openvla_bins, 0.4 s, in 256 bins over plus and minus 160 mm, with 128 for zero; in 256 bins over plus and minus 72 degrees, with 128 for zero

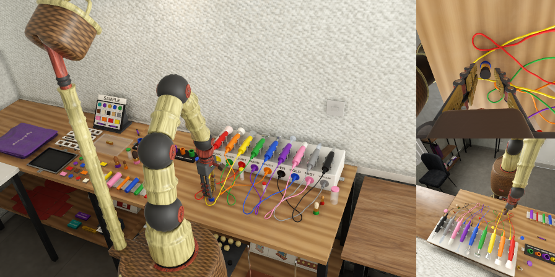R 11 238 1879, 11 82 56, 52 -53 67, 38. Base. Camera 1319, -11 -82 -57

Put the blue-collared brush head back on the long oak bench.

127 54 83 128 128 128 135 128 128 128
